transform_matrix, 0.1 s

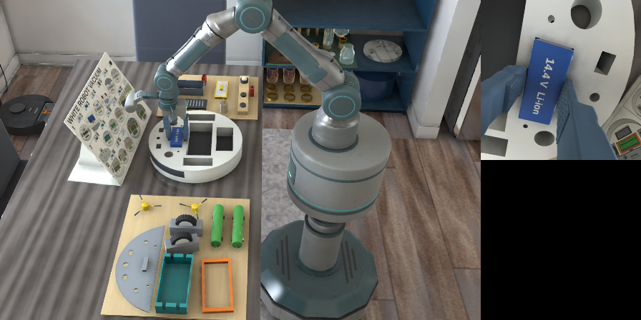R 589 -42 835, 1 1 -100, 100 2 1, 43. Base. Camera 337 1475 2103, 0 -74 -67, -100 -2 2
matrix: -0.017 1.000 0.014 0.589 1.000 0.017 0.008 -0.042 0.008 0.014 -1.000 0.835; gripper: 0.043
base: 0.000 0.000 0.000

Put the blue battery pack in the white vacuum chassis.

matrix: -0.016 1.000 0.011 0.590 1.000 0.016 0.008 -0.042 0.008 0.011 -1.000 0.836; gripper: 0.056
